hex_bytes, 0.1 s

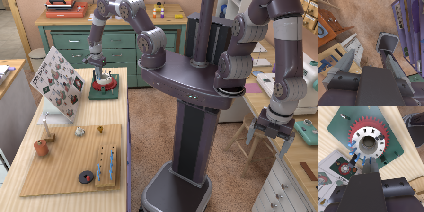R -347 800 1318, 0 100 1, 91 1 -42, 4. L 358 583 546, 0 100 0, -85 0 53, 94. Base. Camera 1738, 2 62 79, 100 -3 0

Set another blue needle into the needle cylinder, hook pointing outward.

800800800800800800CBC800800800800800800000800800800
